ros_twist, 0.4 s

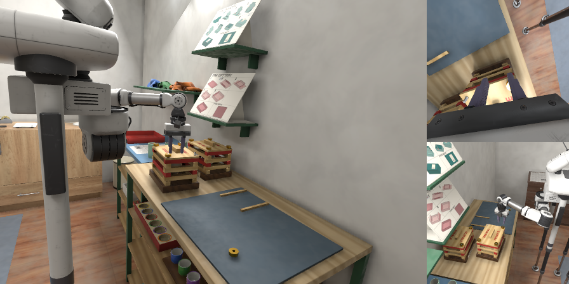R 566 187 209, 0 0 -100, -97 23 0, 41. Base. Camera 116 -753 490, 55 80 -21, 83 -55 9

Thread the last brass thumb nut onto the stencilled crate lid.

twist: {linear: {x: -0.003, y: -0.207, z: -0.050}, angular: {x: 0.01, y: -0.01, z: 0.37}}
gripper: {position: 0.041}
cmd_vel: {linear: {x: 0.000, y: 0.000}, angular: {z: 0.000}}
